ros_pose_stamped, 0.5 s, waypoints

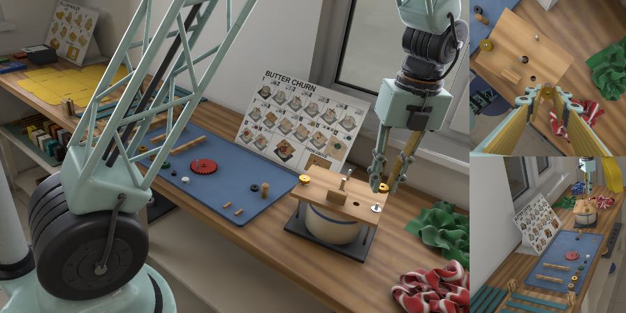R 654 -219 217, -1 0 -100, 62 -79 0, 27. Base. Camera -148 -395 716, 67 53 -53, 65 -76 7
pose: {position: {x: 0.6541, y: -0.2194, z: 0.2170}, orientation: {x: -0.945, y: -0.326, z: 0.002, w: 0.002}}
gripper: {position: 0.0267}
base: {forward: 0.0000, left: 0.0000, turn_left: 0.000}

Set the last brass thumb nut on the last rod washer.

pose: {position: {x: 0.6524, y: -0.2221, z: 0.1827}, orientation: {x: -0.945, y: -0.326, z: 0.001, w: 0.002}}
gripper: {position: 0.0001}
base: {forward: 0.0000, left: -0.0001, turn_left: 0.000}
